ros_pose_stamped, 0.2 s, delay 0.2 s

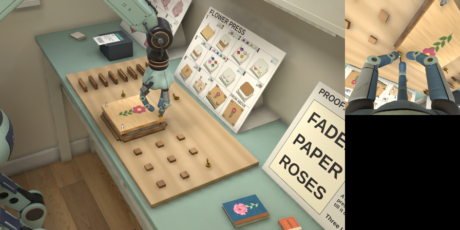R 516 -109 897, 0 1 -100, -26 97 1, 20, tips 0 -18 147, 15 9 147, -15 9 147. Base. Camera 161 -1090 1632, 31 75 -59, 93 -36 3
pose: {position: {x: 0.5162, y: -0.1085, z: 0.8969}, orientation: {x: -0.129, y: 0.992, z: 0.006, w: 0.001}}
gripper: {position: 0.0196}
thumb: {thumb_x: 0.0000, thumb_y: -0.0176, thumb_z: 0.1471}
index: {index_x: 0.0154, index_y: 0.0094, index_z: 0.1467}
middle: {middle_x: -0.0153, middle_y: 0.0088, middle_z: 0.1468}
base: {forward: 0.0000, left: 0.0000, turn_left: 0.000}

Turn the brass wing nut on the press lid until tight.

pose: {position: {x: 0.5166, y: -0.1138, z: 0.8849}, orientation: {x: -0.437, y: 0.899, z: 0.004, w: 0.001}}
thumb: {thumb_x: 0.0000, thumb_y: -0.0172, thumb_z: 0.1463}
index: {index_x: 0.0154, index_y: 0.0097, index_z: 0.1467}
middle: {middle_x: -0.0156, middle_y: 0.0091, middle_z: 0.1469}
base: {forward: -0.0002, left: -0.0001, turn_left: 0.000}
